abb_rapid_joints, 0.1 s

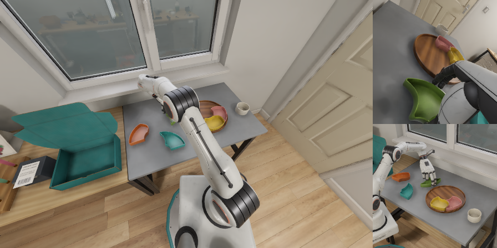R joints -34 53 62 -62 111 101, 641 251 35, -1 0 -100, -13 -99 0, 107, tips 21 2 177, 34 130 178, 9 130 178, -14 57 94, -30 55 84. Torso joints 449. Base. Camera 16 157 727, 60 -1 -80, -1 -100 0
MoveAbsJ [-33.5,53.3,62.1,-62.4,110.7,101.0], vmax, fine, tool0;
g_MoveTo 106.9;
Set_thumb [21.2,1.7,177.0];
Set_index [33.8,129.6,178.3];
Set_middle [9.2,130.1,178.2];
Set_ring [-13.9,56.7,93.7];
Set_little [-30.4,55.3,84.3];
Set_torso [449.2];
Set_base [0.0,0.0,0.0];

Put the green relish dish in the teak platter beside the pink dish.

MoveAbsJ [-33.5,53.3,62.2,-62.3,110.6,101.1], vmax, fine, tool0;
g_MoveTo 100.3;
Set_thumb [21.2,3.9,177.0];
Set_index [33.8,125.5,178.3];
Set_middle [9.2,125.1,178.2];
Set_ring [-13.9,56.5,93.4];
Set_little [-30.2,55.4,84.4];
